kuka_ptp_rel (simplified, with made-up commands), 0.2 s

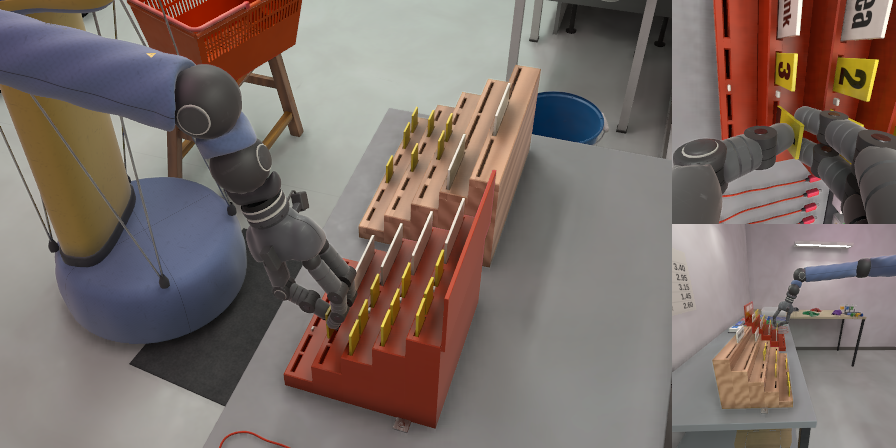R joints 105 81 -114 79 -60 0 99, 738 -862 120, 38 -7 -92, 91 -16 39, 0, tips 0 -3 172, 15 18 180, -15 16 180. Torso joints 731. Base. Camera 938 -1643 1054, -16 71 -69, 98 18 -4

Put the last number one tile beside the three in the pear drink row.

PTP_REL {A1 -0.09, A2 -0.03, A3 -0.02, A4 -0.03, A5 0.11, A6 0.01, A7 0.01}
